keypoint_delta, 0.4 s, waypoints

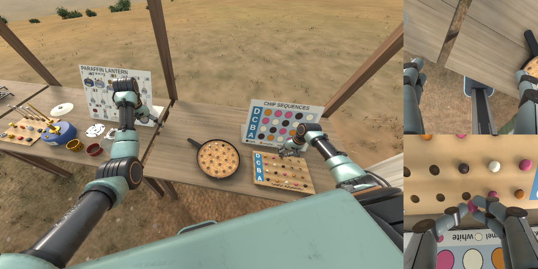R 496 719 397, 0 100 0, -98 0 18, 5, tips 0 -12 145, 12 10 146, -12 9 146. L -283 526 447, 0 100 0, 97 0 24, 126, tips 0 75 145, 12 -74 147, -12 -74 147. Base. Camera 793, 0 79 61, 100 0 0

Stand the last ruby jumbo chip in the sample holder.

R511502498497499502507500500t500508497i500493497m500495498 L500500500499500500500500500 B500500500
